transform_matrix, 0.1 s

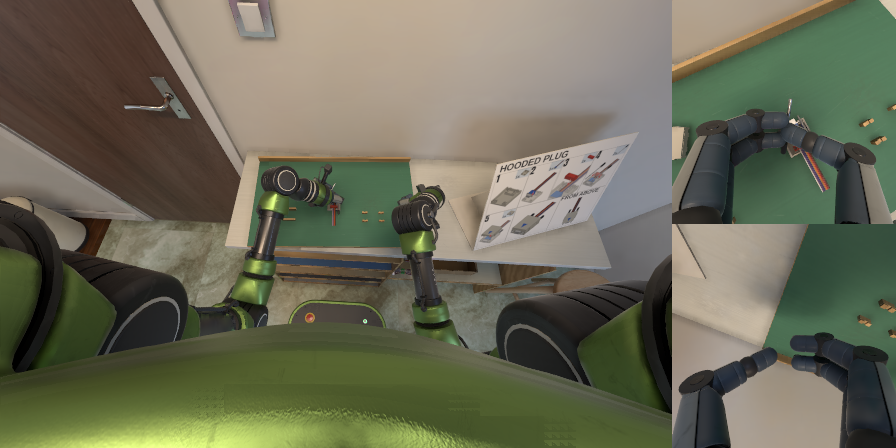R 497 -221 92, 55 0 -84, -42 86 -28, 12, tips 0 -15 129, 12 14 130, -12 14 131. L 516 47 72, 55 -24 -80, -48 -87 -7, 0, tips 0 6 128, 12 -5 130, -12 -4 131. Camera 90 3 800, 39 2 -92, 6 -100 0
right matrix: -0.724 -0.419 0.549 0.497 -0.504 0.864 -0.005 -0.221 -0.472 -0.279 -0.836 0.092; gripper: 0.012; thumb: 0.000 -0.015 0.129; index: 0.012 0.014 0.130; middle: -0.012 0.014 0.131
left matrix: 0.684 -0.483 0.546 0.516 -0.425 -0.873 -0.240 0.047 0.593 -0.068 -0.802 0.072; gripper: 0.000; thumb: 0.000 0.006 0.128; index: 0.012 -0.005 0.130; middle: -0.012 -0.004 0.131

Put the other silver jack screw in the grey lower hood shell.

right matrix: -0.724 -0.419 0.548 0.497 -0.503 0.864 -0.004 -0.222 -0.472 -0.279 -0.836 0.092; gripper: 0.013; thumb: 0.000 -0.015 0.130
left matrix: 0.801 -0.375 0.467 0.508 -0.305 -0.926 -0.221 0.049 0.516 0.034 -0.856 0.067; thumb: 0.000 0.004 0.127; index: 0.012 -0.002 0.129; middle: -0.012 -0.001 0.129
